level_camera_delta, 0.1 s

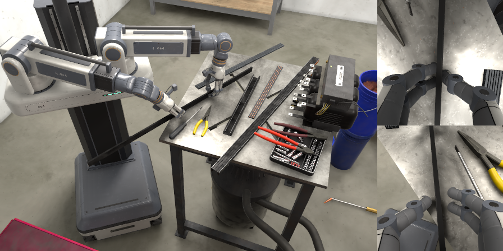R -62 983 1015, 49 81 34, 58 -1 -82, 23, tips 0 -21 145, 12 19 147, -12 20 146. L 81 989 1134, -21 96 -16, -62 0 79, 0, tips 0 7 145, 12 -10 146, -12 -9 147. Camera 1010, -1 73 69, 100 2 0

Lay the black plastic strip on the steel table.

R500495500500500500499t500500500i500500500m500500500 L500500500500500500500t500477486i500518491m500520490
